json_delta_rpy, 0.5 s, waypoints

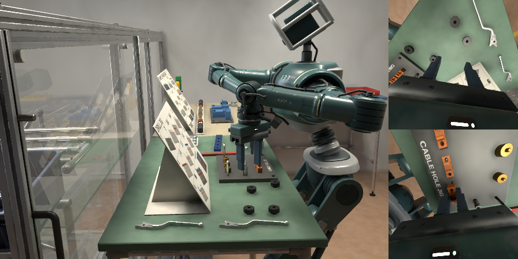R 230 50 60, -1 1 -100, 100 1 -1, 15. L 297 403 133, 0 0 -100, 79 61 0, 56. Base. Camera 427 1428 493, 3 -97 -24, -100 -2 -4

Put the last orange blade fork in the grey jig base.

{"right": {"position": {"x": 0.7, "y": 0.1, "z": -7.4}, "rotation": {"roll": -0.3, "pitch": -0.4, "yaw": -0.8}, "grip": 0.00}, "base": {"forward": -0.1, "left": 0.0, "turn_left": 0.0}}
